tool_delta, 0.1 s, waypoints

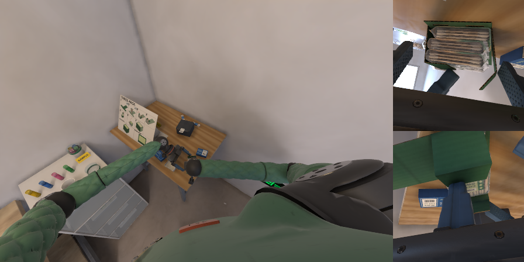R -16 779 406, -3 85 53, -100 0 -5, 0. L -69 796 430, 72 65 -27, 35 0 94, 110. Base. Camera 1699, 0 75 66, 100 0 0

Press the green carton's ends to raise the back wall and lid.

R503500504500500500501 L493493509473486480500 B500501500
